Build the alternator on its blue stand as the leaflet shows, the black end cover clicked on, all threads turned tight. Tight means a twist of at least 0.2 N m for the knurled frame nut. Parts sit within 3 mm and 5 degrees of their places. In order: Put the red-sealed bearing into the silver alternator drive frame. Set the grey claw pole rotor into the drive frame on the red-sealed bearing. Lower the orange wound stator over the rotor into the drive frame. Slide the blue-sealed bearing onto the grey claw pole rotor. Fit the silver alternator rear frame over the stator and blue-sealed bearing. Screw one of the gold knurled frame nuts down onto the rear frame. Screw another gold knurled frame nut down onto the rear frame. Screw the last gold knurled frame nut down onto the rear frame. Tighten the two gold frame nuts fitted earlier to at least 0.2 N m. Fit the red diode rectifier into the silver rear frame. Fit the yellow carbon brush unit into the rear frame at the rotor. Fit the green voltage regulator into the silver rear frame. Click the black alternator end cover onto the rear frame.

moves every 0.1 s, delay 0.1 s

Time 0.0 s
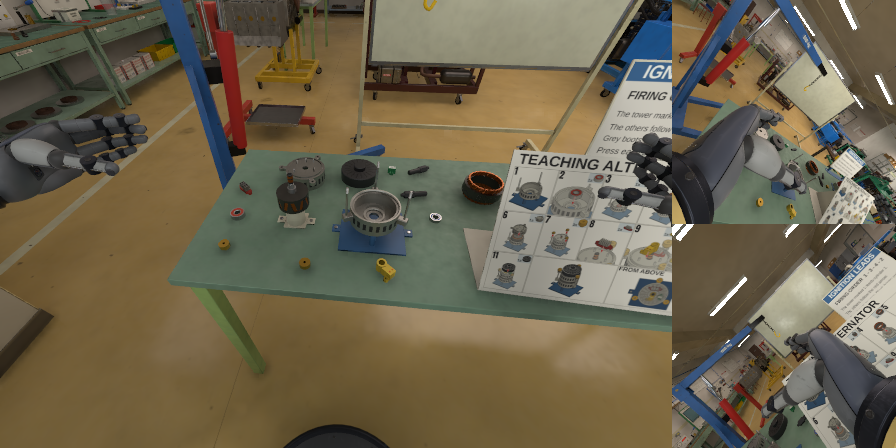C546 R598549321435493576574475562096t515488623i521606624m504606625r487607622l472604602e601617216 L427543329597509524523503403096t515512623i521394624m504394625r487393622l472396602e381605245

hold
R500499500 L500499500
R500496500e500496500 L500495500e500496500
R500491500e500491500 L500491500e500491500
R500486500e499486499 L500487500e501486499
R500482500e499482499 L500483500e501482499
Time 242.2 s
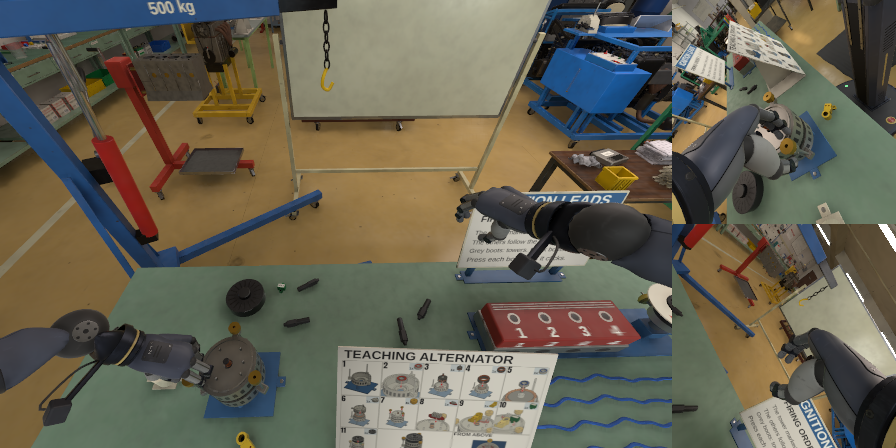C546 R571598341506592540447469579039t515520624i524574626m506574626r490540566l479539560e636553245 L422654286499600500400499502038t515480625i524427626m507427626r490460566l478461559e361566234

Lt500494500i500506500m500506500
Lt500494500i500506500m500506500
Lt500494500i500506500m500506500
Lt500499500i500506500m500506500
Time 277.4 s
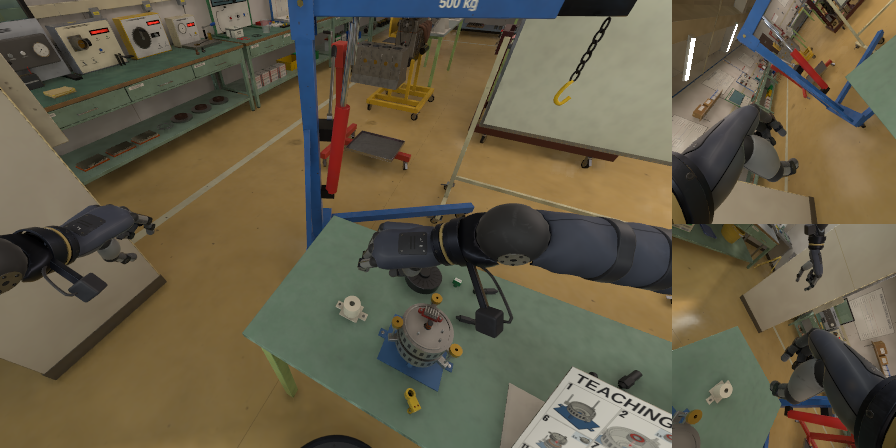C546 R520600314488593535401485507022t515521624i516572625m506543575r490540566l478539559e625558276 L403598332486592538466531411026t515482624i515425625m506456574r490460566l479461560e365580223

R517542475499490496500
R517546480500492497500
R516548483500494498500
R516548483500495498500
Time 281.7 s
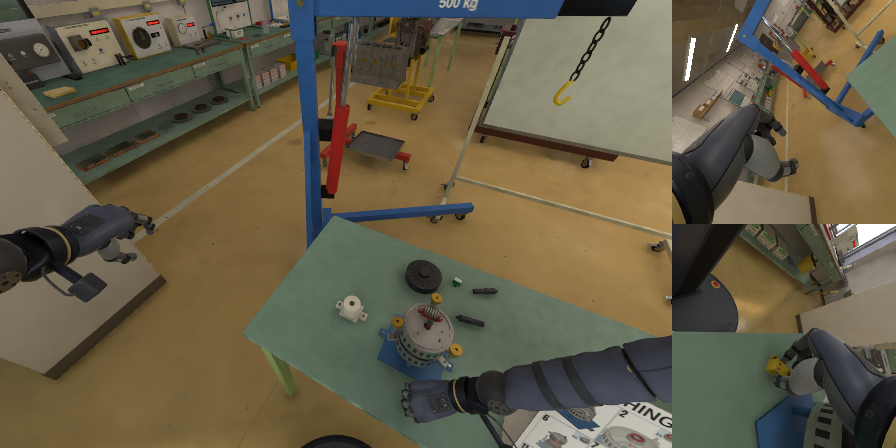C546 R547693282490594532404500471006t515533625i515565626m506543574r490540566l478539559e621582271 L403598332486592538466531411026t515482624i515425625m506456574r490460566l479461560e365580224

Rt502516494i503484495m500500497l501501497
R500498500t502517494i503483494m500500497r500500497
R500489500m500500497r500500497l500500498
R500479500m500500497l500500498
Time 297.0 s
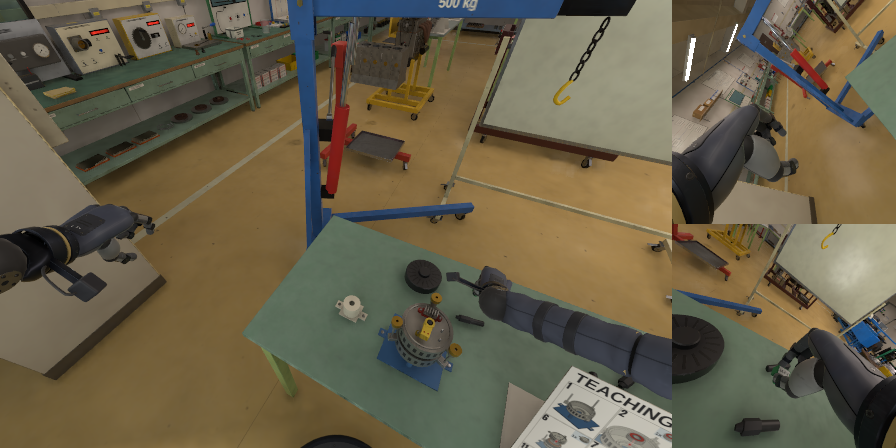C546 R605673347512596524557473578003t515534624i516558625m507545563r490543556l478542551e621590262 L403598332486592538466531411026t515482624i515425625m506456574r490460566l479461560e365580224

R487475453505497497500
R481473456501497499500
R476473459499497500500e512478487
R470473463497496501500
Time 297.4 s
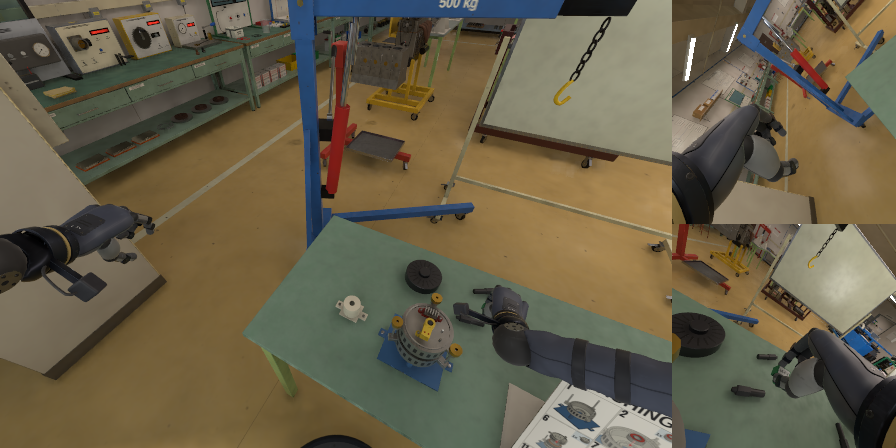C546 R599662328514594531552466578003t515534624i516558625m507545563r490543556l478542551e630582250 L403598332486592538466531411026t515482624i515425625m506456574r490460566l479461560e365580224

R465474468495496502500
R460475474491497504500
R457475480489497504500
R453477486487497505500
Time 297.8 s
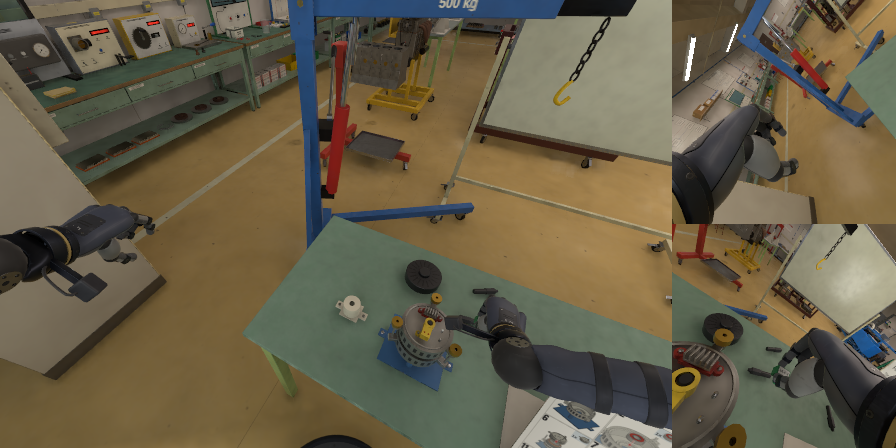C546 R586652316510596525550473583003t515534624i516558625m507545563r490543556l478542551e632577247 L403598332486592538466531411026t515482624i515425625m506456574r490460566l479461560e365580224

R452479490485497505500
R456483493486497505500e485518526
R464490495488498504500
R479502497493499502500
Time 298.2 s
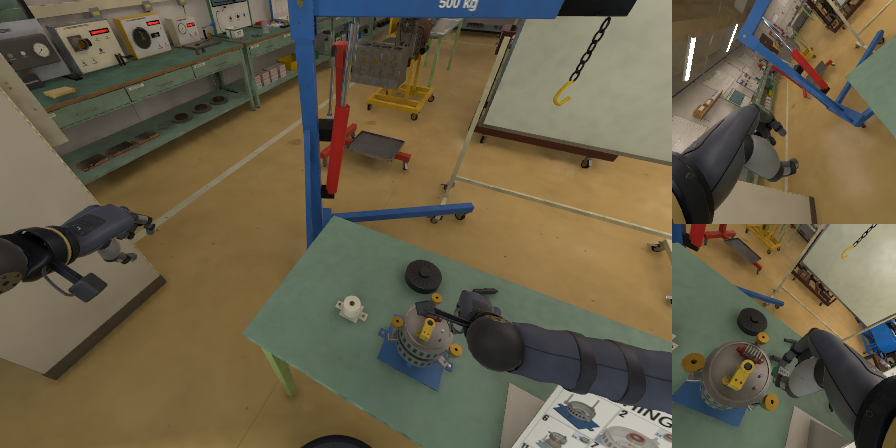C546 R566643310502600507547493588003t515534624i516558625m507545563r490543556l478542551e628583255 L403598332486592538466531411026t515482624i515425625m506456574r490460566l479461560e365580224

R492511498497499501500
R500509499
hold
R501501500
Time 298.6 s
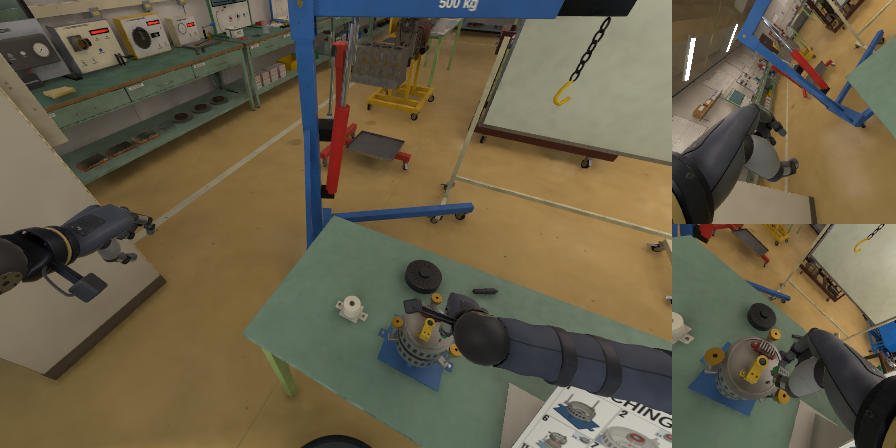C546 R561645309500600500546500589003t515534624i516558625m507545563r490543556l478542551e624587259 L403598332486592538466531411026t515482624i515425625m506456574r490460566l479461560e365580224

hold
hold
R499502501500501500500
R499504501
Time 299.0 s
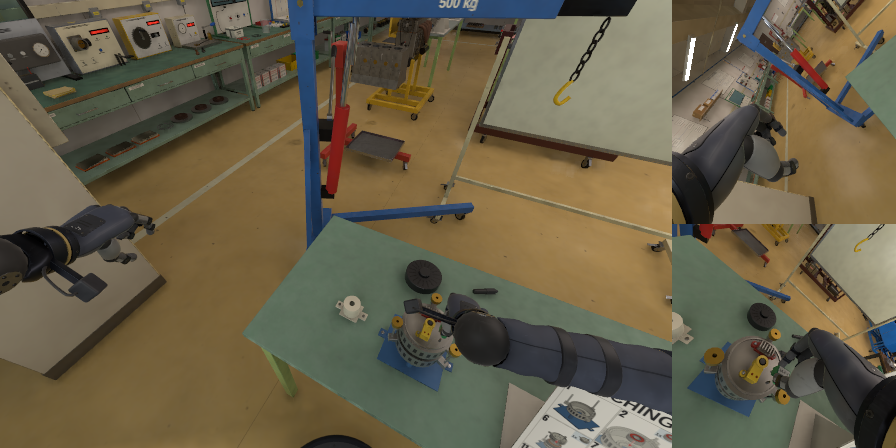C546 R561646309500600500546500589003t515534624i516558625m507545563r490543556l478542551e625587258 L403598332486592538466531411026t515482624i515425625m506456574r490460566l479461560e365580223

R499505501500501500500
R499506501
R499506500
R500505500
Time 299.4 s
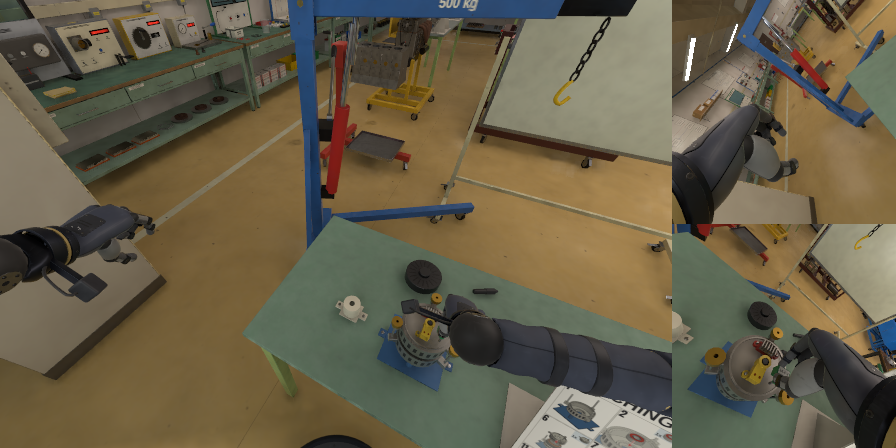C546 R560648310500600500547500588003t515534624i516558625m507545563r490543556l478542551e623589259 L403598332486592538466531411026t515482624i515425625m506456574r490460566l479461560e365580223

R500505500
R500506500
R500506500
R500506500
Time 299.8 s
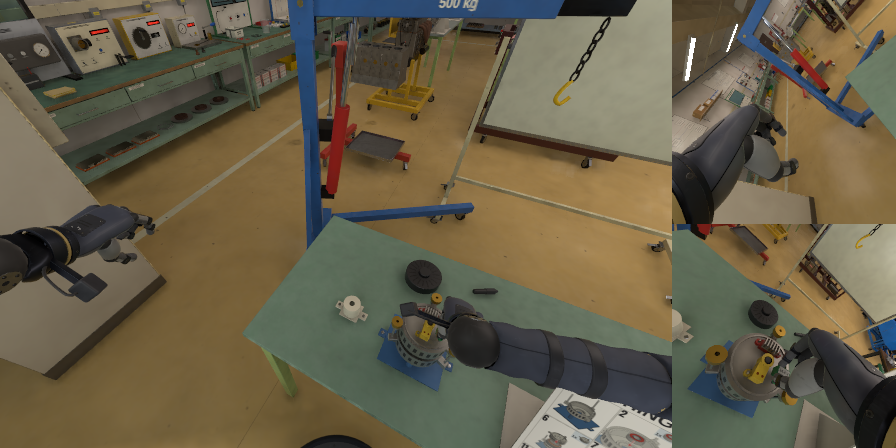C546 R560651310500600500547500588003t515534624i516558625m507545563r490543556l478542551e623590259 L403598332486592538466531411026t515482624i515425625m506456574r490460566l479461560e365580223

R500505500
R501506500
R500506500
R500506500
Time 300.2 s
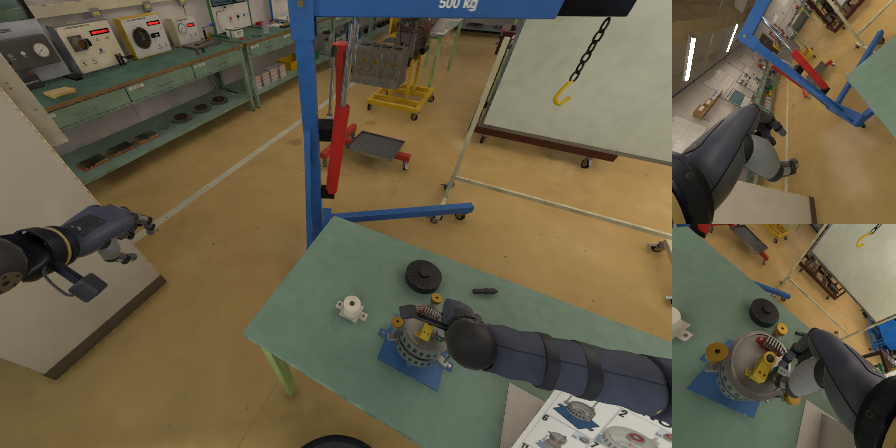C546 R560653310500600500547500588003t515533624i516558625m507545563r490543556l478542551e623591258 L403598332486592538466531411026t515482624i515425625m506456574r490460566l479461560e365580224

R500504500
hold
hold
R500500501 B500500500
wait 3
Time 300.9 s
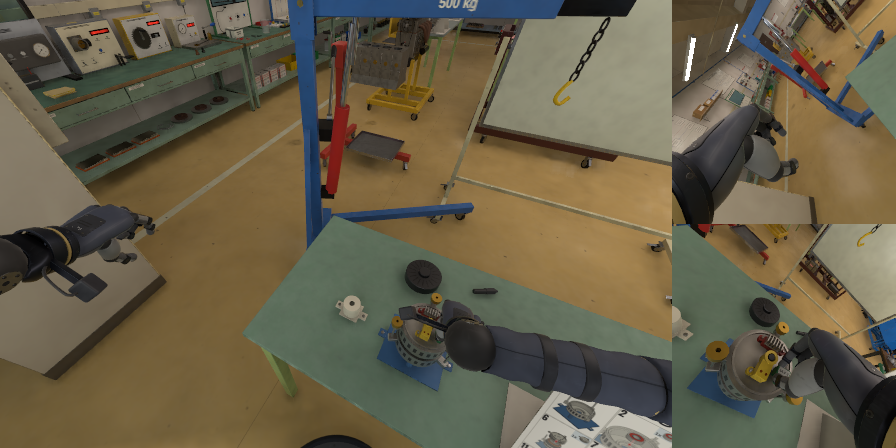C546 R560654310500600500547500588003t515533624i516558625m507545563r490543556l478542551e623591258 L403598332486592538466531411026t515482624i515425625m506456574r490460566l479461560e365580224

R500500500
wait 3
Rt501513496i502488495
Rt500506498i501494498
Rt500499500i500501500
Rt500498500i500502500
Rt500497500i499503500
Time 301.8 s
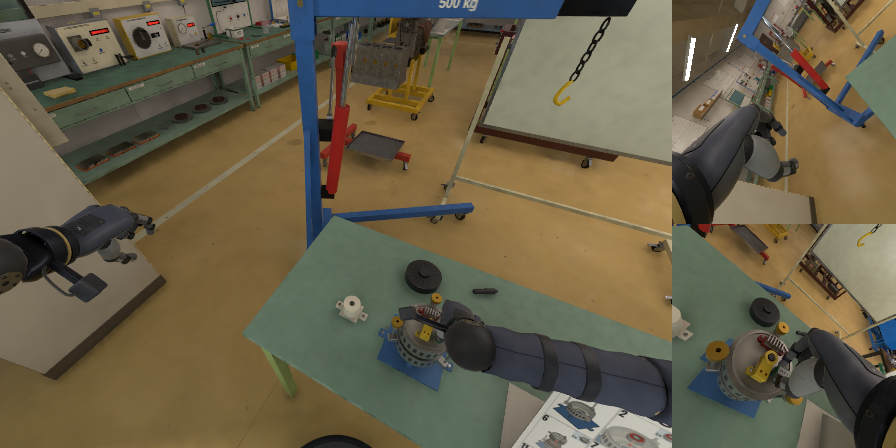C546 R560654310500600500547500588005t515532624i516559625m507545563r490543556l478542551e623591258 L403598332486592538466531411026t515482624i515425625m506456574r490460566l479461560e365580224

Rt500497500i499503500
Rt500496500i499505500m500499503r500498502l500499502
Rt500498500m500498504r500499504
Ri500503500m500499507r500498507l501498505
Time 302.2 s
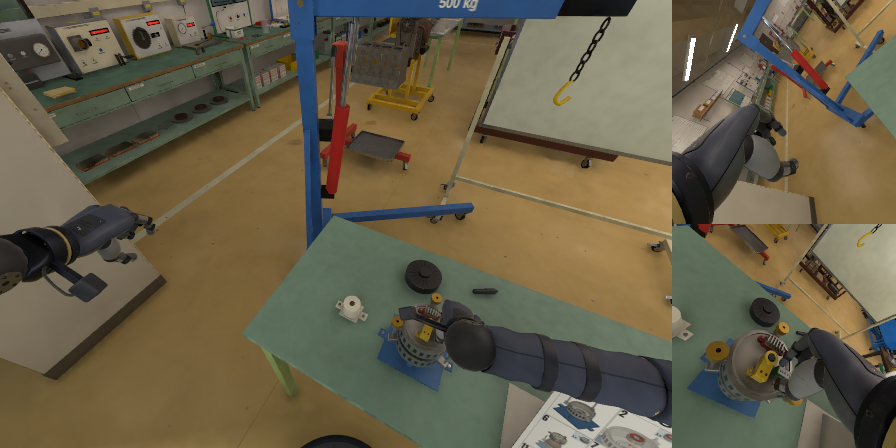C546 R560654310500600500547500588010t515529624i515563625m507545564r490543556l478542552e623591258 L403598332486592538466531411026t515482624i515425625m506456574r490460566l479461560e365580223

Rm499500506l500499504
Rr500500504l500500503
R500496500r500500502l500500502
R500490501m500500502r500500502
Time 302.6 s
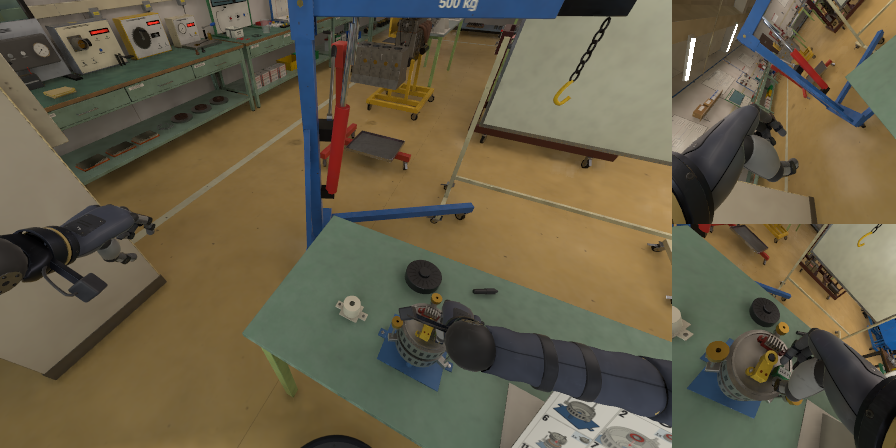C546 R560654310500600500547500588012t515528624i515566625m506543571r490541563l478540556e623591258 L403598332486592538466531411026t515482624i515425625m506456574r490460566l479461560e365580223

R500482501m500500502l500500501
R500475500m500500502r500500502l501500501
R500479500m500500502r500499501
R501490500
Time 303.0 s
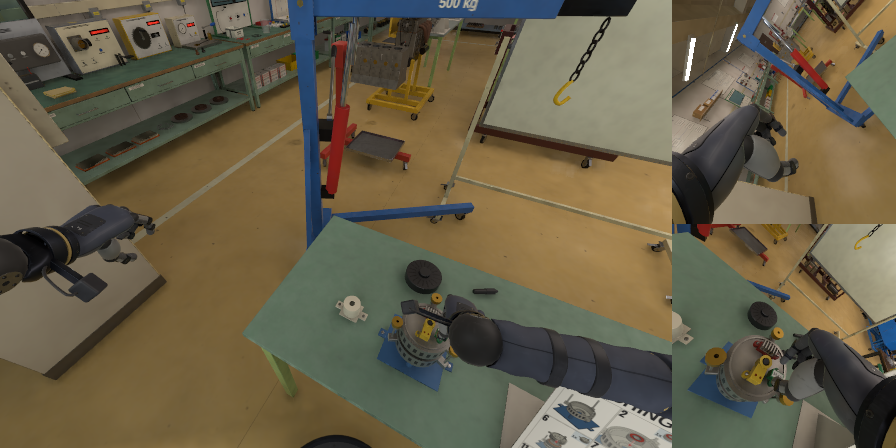C546 R560647310500600500547500588012t515528624i515566625m506543573r490541565l478540558e624589258 L403598332486592538466531411026t515482624i515425625m506456574r490460566l479461560e365580223

Rl500499501
hold
hold
Rt500499501i500502501m500500501
Rt500490502i500513502m499501513
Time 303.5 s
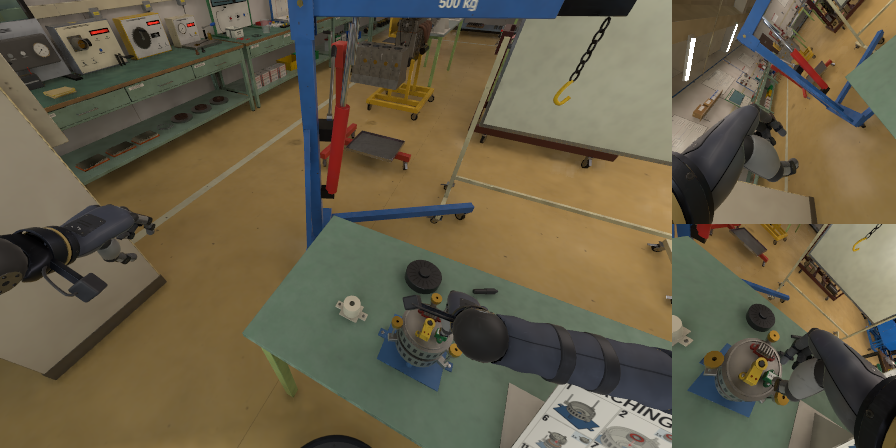C546 R560644310500600500547500588012t515528624i515566626m506543574r490540566l479539559e624588259 L403598332486592538466531411026t515482624i515425625m506456574r490460566l479461560e365580223

Rt500475502i502525502m498517537
Rt500466499i506532498m498541546
Rt500471496i506525496m499555533
Rt500483496i506513496m502546513
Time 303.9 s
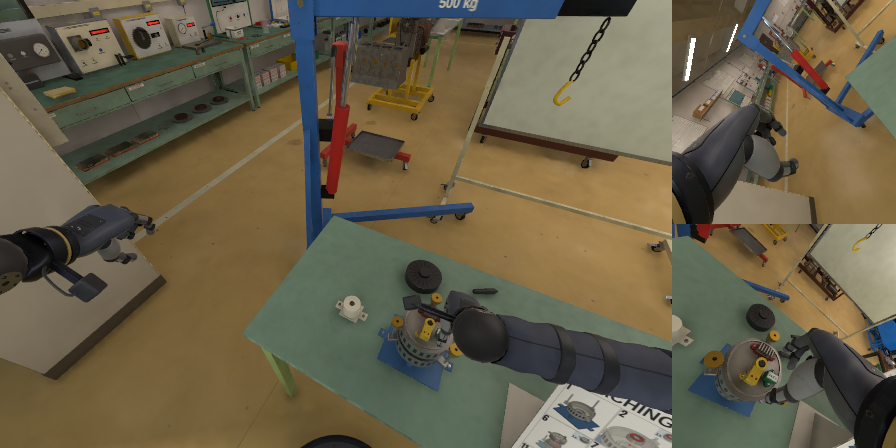C546 R560644310500600500547500588069t515499626i519596627m504570620r490540566l479539559e624588259 L403598332486592538466531411026t515482624i515425625m506456574r490460566l479461560e365580223

Rt500493498m502526502
hold
hold
R501494508504499500500t500512502i501497500m500493500
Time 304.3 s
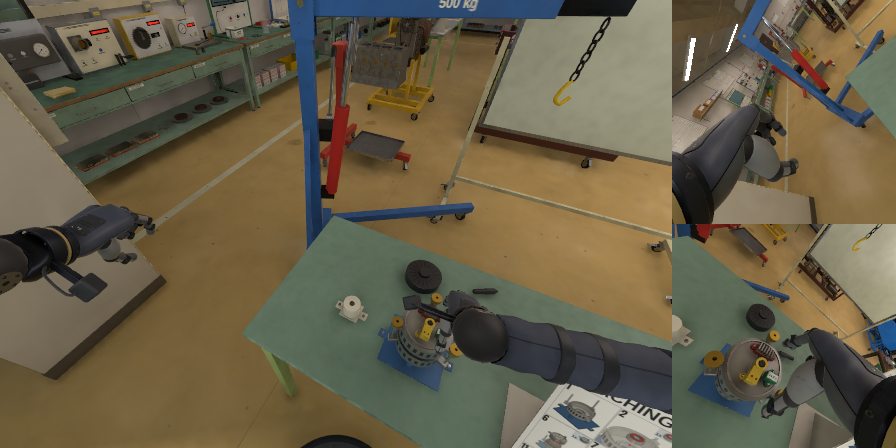C546 R560644310500600500547500588096t515488623i523601626m506606625r490540566l479539559e624588259 L403598332486592538466531411026t515482624i515425625m506456574r490460566l479461560e365580223

R503488517508497499500t500517502i501491500m500488500
R506483525512495498500t500515501m500489500
R508482531515494498500t500510500i500496498m500488500
R509483539515493497500t500509500i500494499m500488500
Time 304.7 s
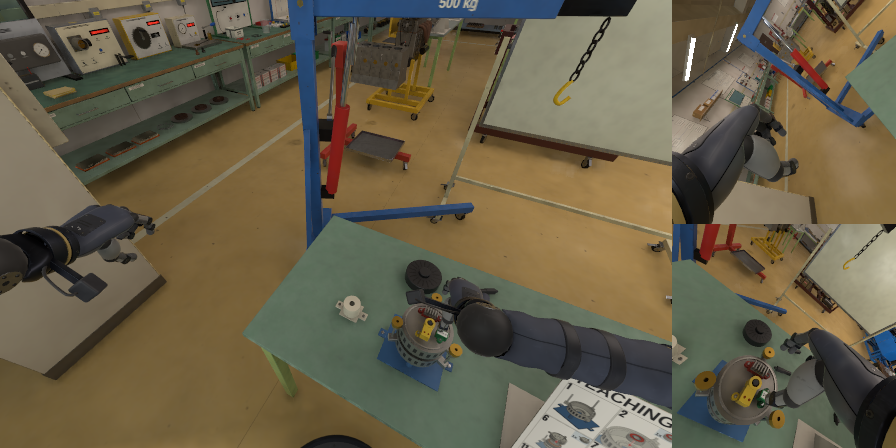C546 R562639318502599513542487590074t515504625i524592626m506594625r490540566l479539559e625586259 L403598332486592538466531411026t515482624i515425625m506456574r490460566l479461560e365580223

R510487544513492497500t500505500i500490500m500489500e503490504
R511493548509492497500t500504500i500496500m501495500e501491507
R511498551506492497500i500496500m501497500e499494510
R511501552502491497500t500501500i500500499
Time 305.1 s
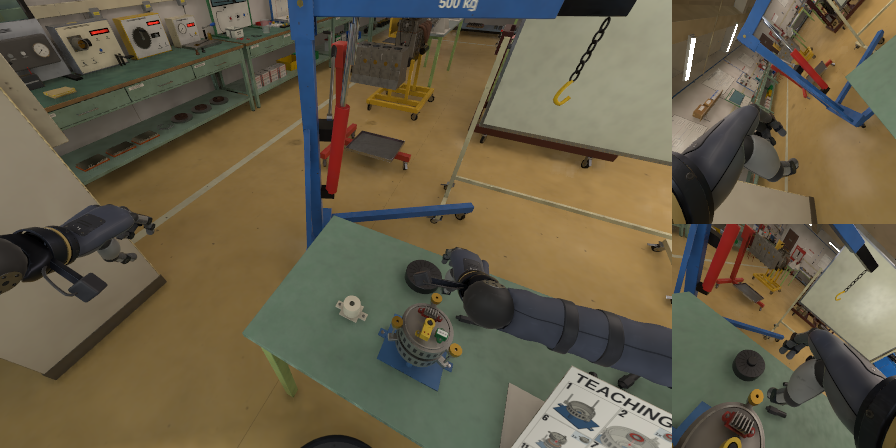C546 R566635335504596528533472590058t515511625i524584626m506583626r490540566l479539559e626582260 L403598332486592538466531411026t515482624i515425625m506456574r490460566l479461560e365580224

R511505550499491497500t500505499i500497499m500496499r500501499l500500499
R510516545495492499500t500500499i500499500m500499500r499500500l501500500
R508529538492494500500t500506499i500496500m500497499r500500499
R506540530491495500500t500498500i500499500m500501500r500500501l500500501
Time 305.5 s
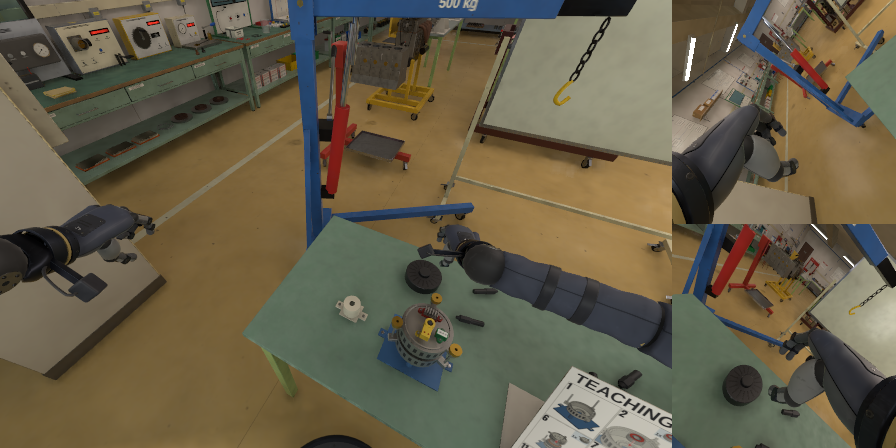C546 R571639358503597526519474595053t515514624i524582625m507580625r490540565l479539559e624582266 L403598332486592538466531411026t515482624i515425625m506456574r490460566l479461560e365580223

R504547525490496501500
R504549522489496501500e479512522
R504549520489497501500e477510523
R504545519490497501500
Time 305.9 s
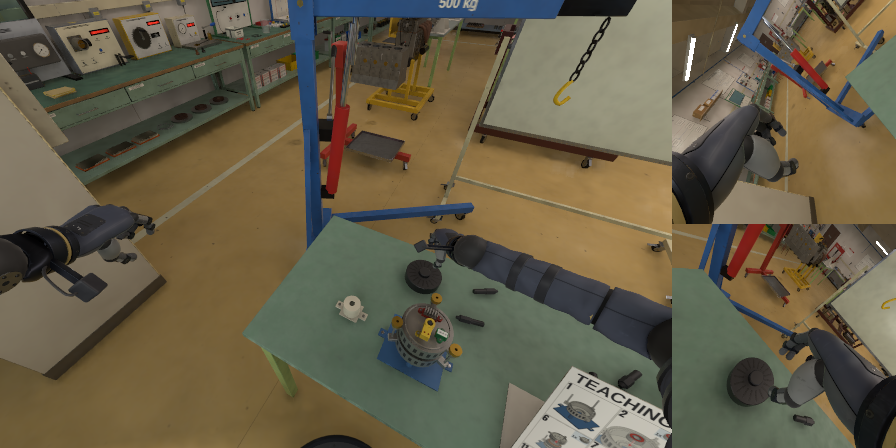C546 R573656367502599513514487598053t515513624i524581625m507581625r490540566l478539560e616588275 L403598332486592538466531411026t515482624i515425625m506456574r490460566l479461560e365580223

R503541516491497501500
R502532511
R500524505498499500500
R500513501499500500500
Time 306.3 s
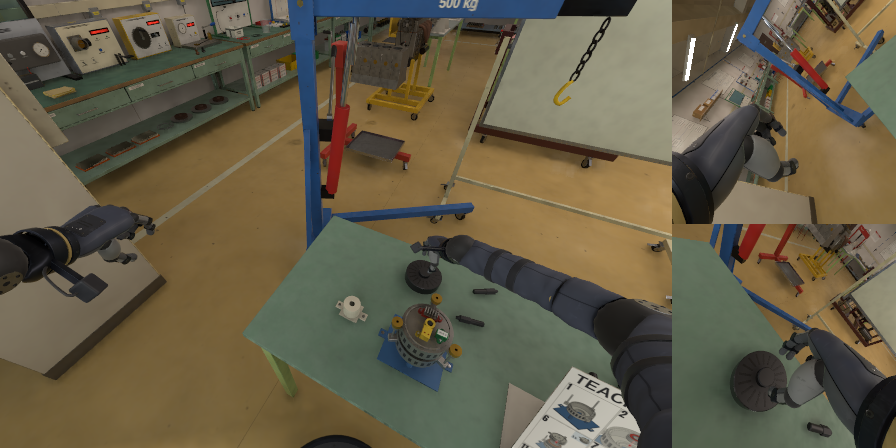C546 R575674374500600501510499600053t515512624i524581625m507581625r490540566l478539560e606592283 L403598332486592538466531411026t515482624i515425625m506456574r490460566l479461560e365580223

hold
hold
hold
R500508500
R500516499
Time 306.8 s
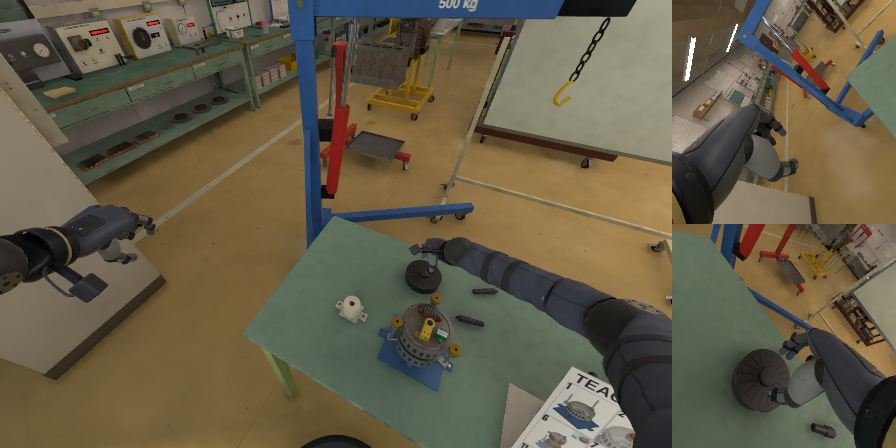C546 R575676374500600500510500600053t515512624i524581625m507581625r490540566l478539560e604593284 L403598332486592538466531411026t515482624i515425625m506456574r490460566l479461560e365580223

R500520498500499500500
R500518499
R500515499
R500509500
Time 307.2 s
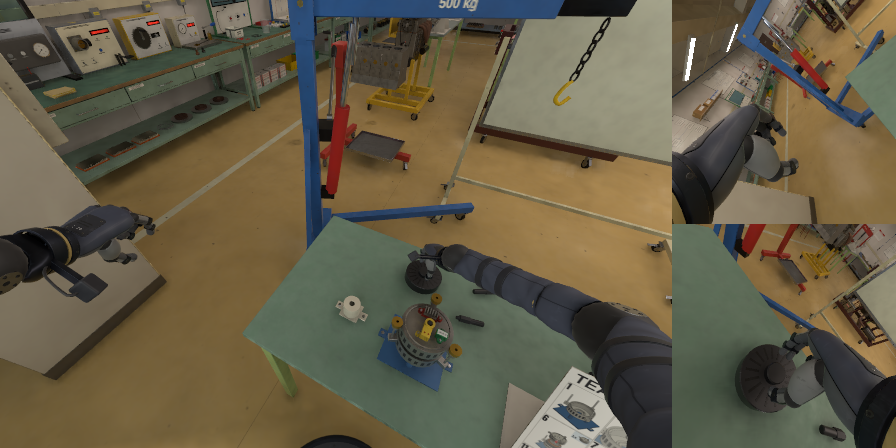C546 R574684374500600500509500600053t515512624i524581625m507581625r490540566l478539560e600597284 L403598332486592538466531411026t515482624i515425625m506456574r490460566l479461560e365580223

R499504500
hold
hold
hold
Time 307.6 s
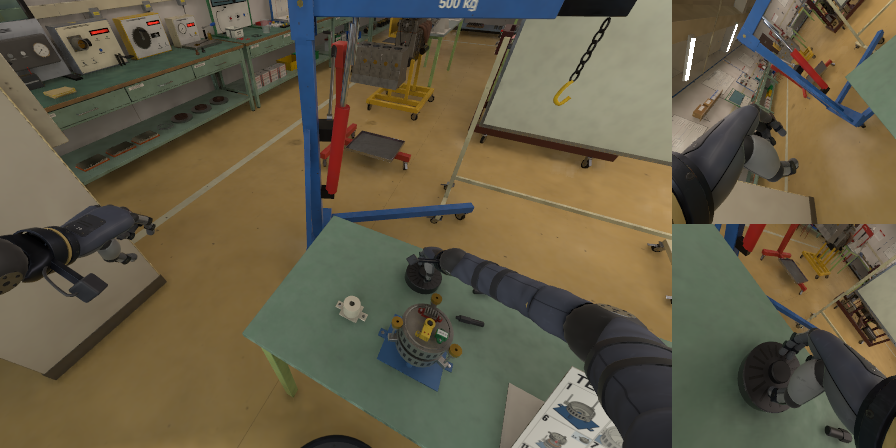C546 R574686374500600500509500600053t515512624i524581625m507581625r490540566l478539560e599598285 L403598332486592538466531411026t515482624i515425625m506456574r490460566l479461560e365580223

Rt500505500i500495500m500495500
hold
Rt500505500i500495500m500495500
Rt500504500i500496500m500495500
Rt500504500i500496500m500496500
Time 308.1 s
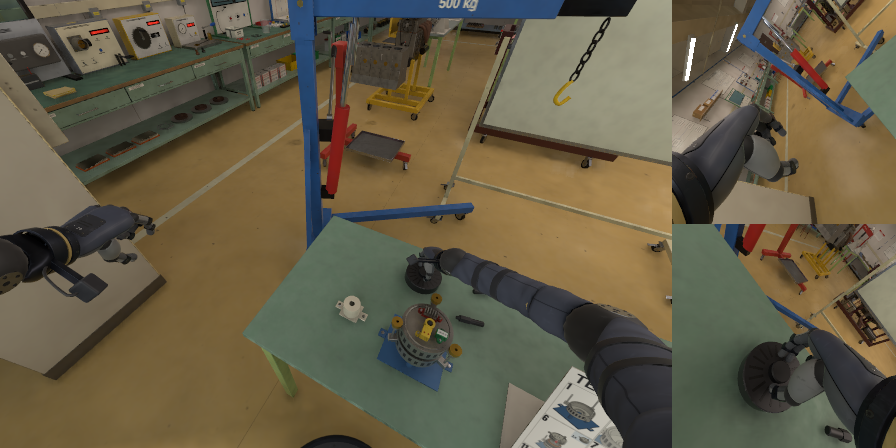C546 R574686374500600500509500600043t515517624i524576625m507575625r490540566l478539560e599598285 L403598332486592538466531411026t515482624i515425625m506456574r490460566l479461560e365580223

Ri500496500m500496500
Rt500504500i500496500m500496500
Rt500504500i500496500m500496500
Rt500501500i500496500m499500500
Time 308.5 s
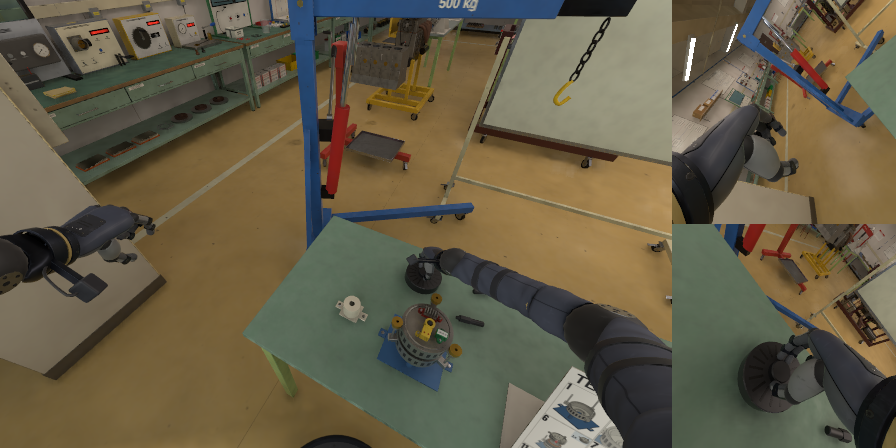C546 R574686374500600500509500600035t515521624i524571625m507571625r490540566l478539560e599598285 L403598332486592538466531411026t515482624i515425625m506456574r490460566l479461560e365580223

Rt500499500i500496500m500501500
Rt500505499i500499500m500497499
Rt501515497i499496499m500493498r500500498l501500498
Rt501516497i499496499m500492498r500500497
Rt501517496i499493498r500500497l501500497
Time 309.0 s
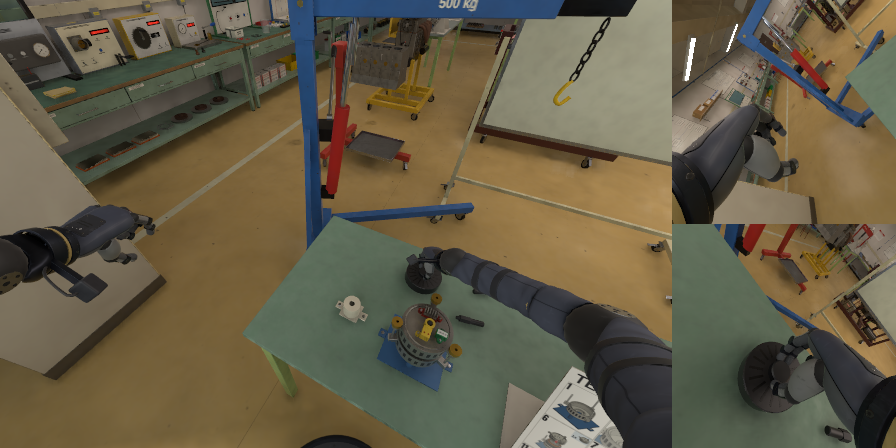C546 R574686374500600500509500600032t515522624i524569625m506570625r490540566l479539559e599598285 L403598332486592538466531411026t515482624i515425625m506456574r490460566l479461560e365580223

R500494500t501517496m499491497r500500497l501500497
R500483500t501518496i499491498m499490497r500500497
R501476500r500500497l500500498e514487500
R500476500r500500497l500500498
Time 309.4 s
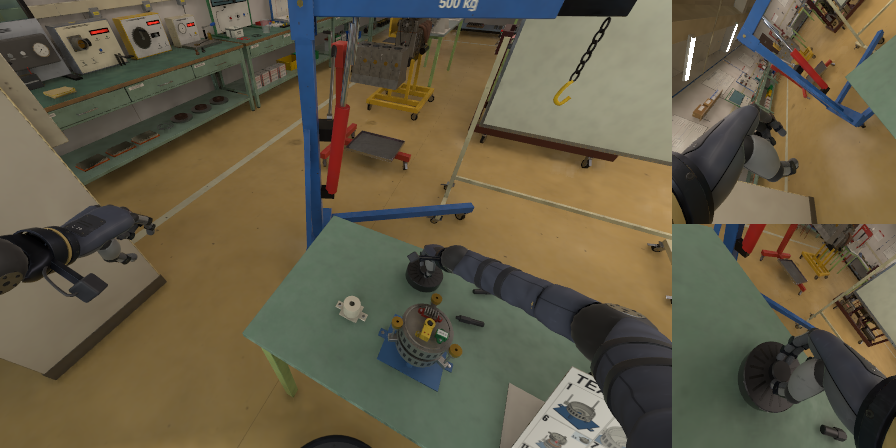C546 R574682374500600500509500600031t515523624i524568625m506570625r490540561l479539555e601597284 L403598332486592538466531411026t515482624i515425625m506456574r490460566l479461560e365580223

R500484500t501521494m500489496l500500498
R500492500t502524493i499490497m500488496r500501497l500501498
Rt502525493i498489497m500487496l500501498
hold
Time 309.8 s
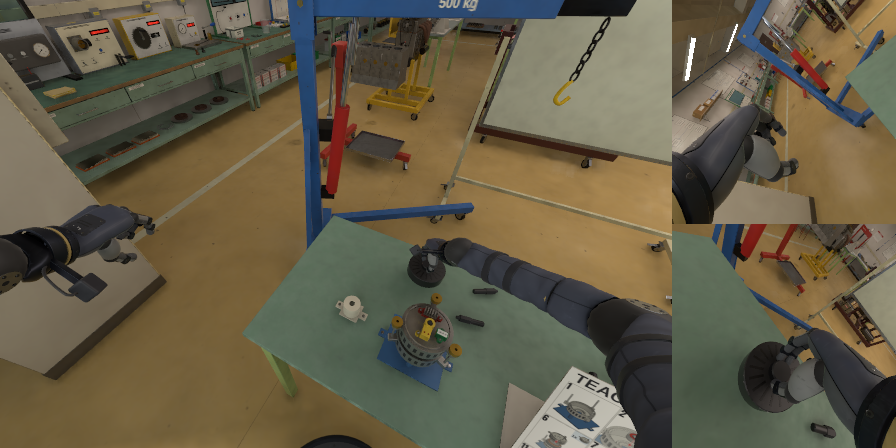C546 R575676374500600500509500600030t515524624i524568625m506570625r491541558l479540553e605593284 L403598332486592538466531411026t515482624i515425625m506456574r490460566l479461560e365580223

Rm500487495r499501499l500501499
R499493497501499500500
R497480493504498499500
R497467488506497499500r500501499l500501499
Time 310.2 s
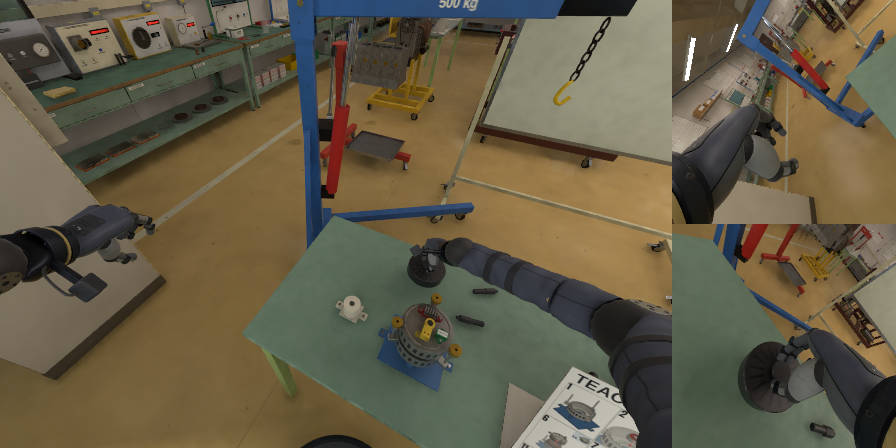C546 R574675373500600500509500600030t515524624i523568625m506569625r490541557l478541552e605593283 L403598332486592538466531411026t515482624i515425625m506456574r490460566l479461560e365580223

R495457483508495499500
R495451481509495498500
R494449480510495498500e526479480
R494449480510494498500
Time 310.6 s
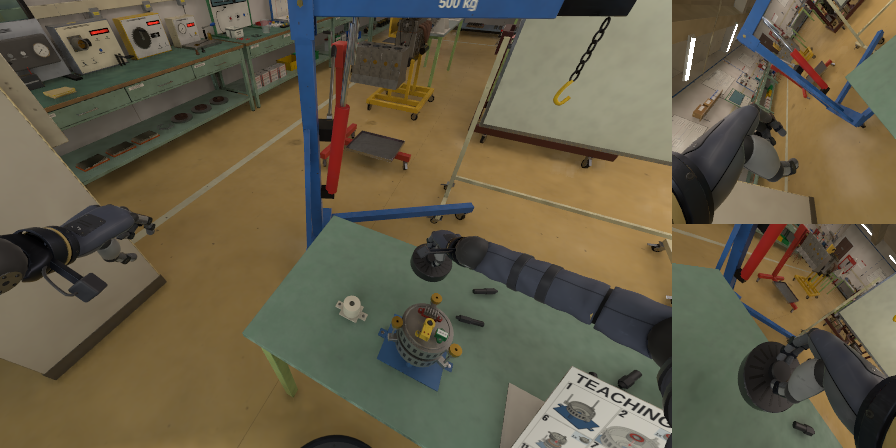C546 R572655367502599514502486599030t515524624i523568625m506569625r490542556l478542551e616587275 L403598332486592538466531411026t515482624i515425625m506456574r490460566l479461560e365580224

R493449478509493498500
R491458471508491498500
R488472461506488497500
R485486452503486497500
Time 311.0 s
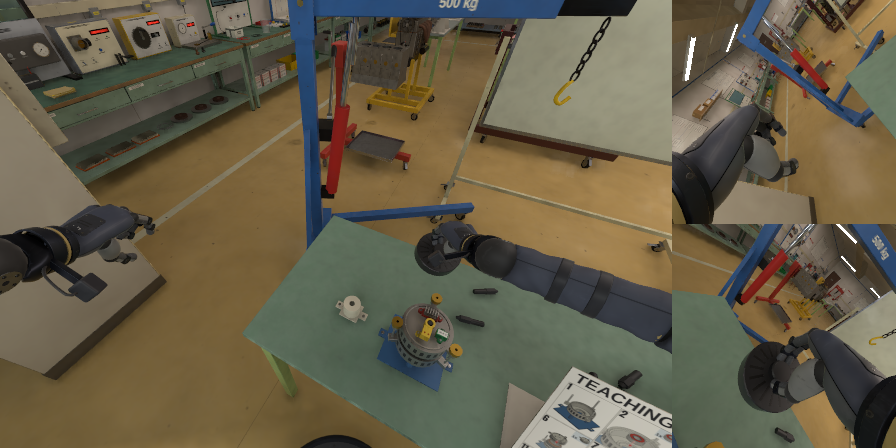C546 R569636356503596527490473596030t515524624i523568625m506569625r490542556l478542551e626578266 L403598332486592538466531411026t515482624i515425625m506456574r490460566l479461560e365580223

R484495448500485497500
R483500448496484497500
R484501451492484498500
R485501456488485499500
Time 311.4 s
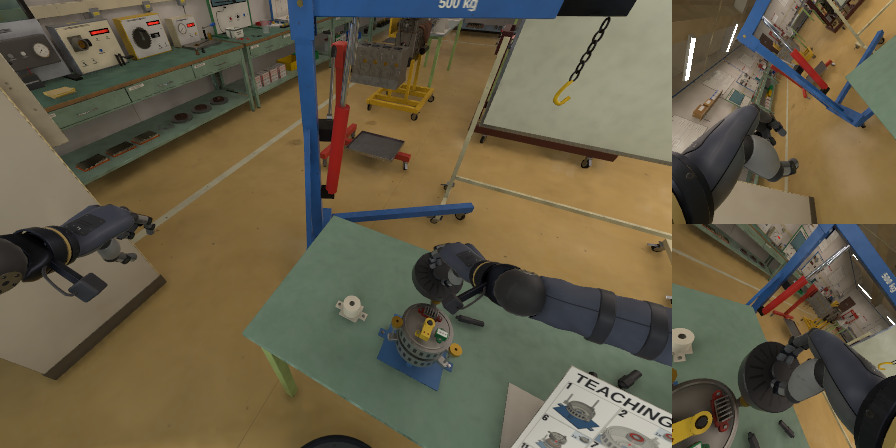C546 R561634335502596527468475591030t515524624i523568625m506569625r490542556l478542551e632571255 L403598332486592538466531411026t515482624i515425625m506456574r490460566l479461560e365580224

R487500463485487499500
R489501469484489499500
R491502475486491500500
R494506482490494500500
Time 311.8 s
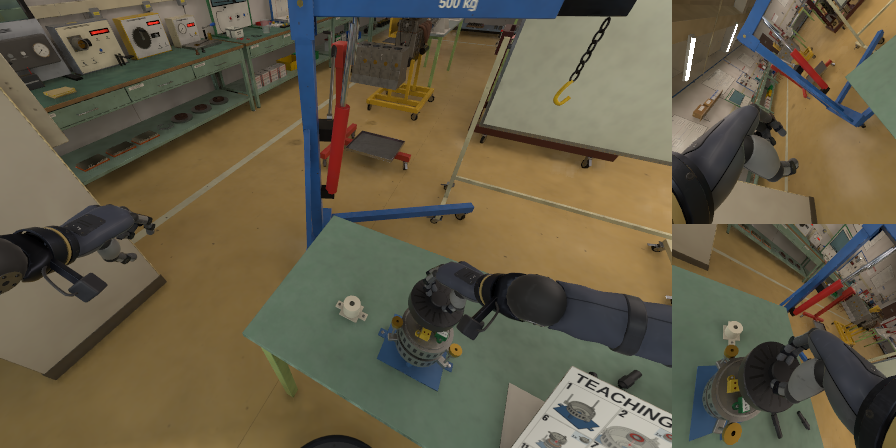C546 R556634319500600507452494587030t515524624i523568625m506569625r490542556l478542551e634566252 L403598332486592538466531411026t515482624i515425625m506456574r490460566l479461560e365580224

R497512491494497500500
R499513498t501525492i499489497r500501500
R500508500
hold
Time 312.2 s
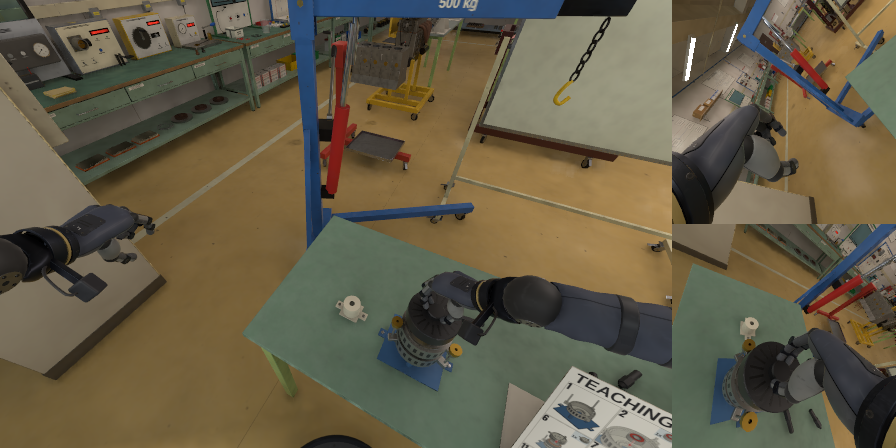C546 R555638315500600500448500585030t515524624i524568625m506569625r490543556l478542551e633567253 L403598332486592538466531411026t515482624i515425625m506456574r490460566l479461560e365580223

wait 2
R500501500
R500503500
R499505499501500500500
R499505499
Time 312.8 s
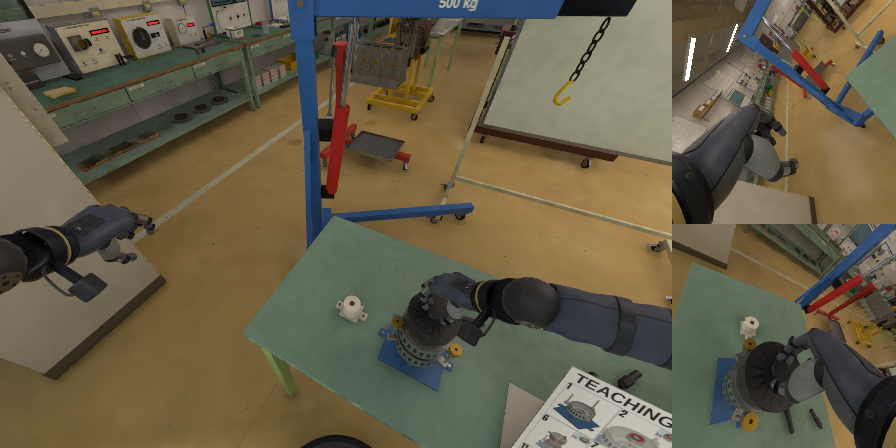C546 R555639315500600500448500585030t515524624i524568625m507570625r490543556l478542551e633567253 L403598332486592538466531411026t515482624i515425625m506456574r490460566l479461560e365580224

R500505500e498501503
R500506500e499500503
R500506500
R500506500
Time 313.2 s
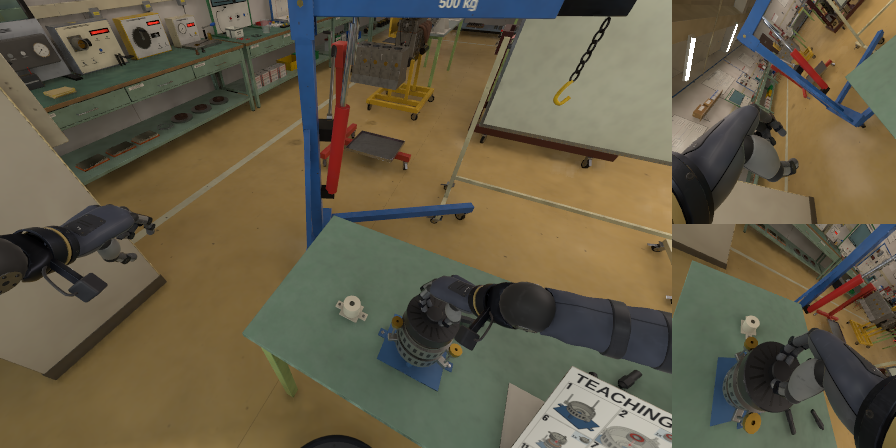C546 R555641315500600501448499585030t515524624i524568625m507570625r490543556l478542551e633568254 L403598332486592538466531411026t515482624i515425625m506456574r490460566l479461560e365580224

R500506500
R500505500
R500505499
R500505500
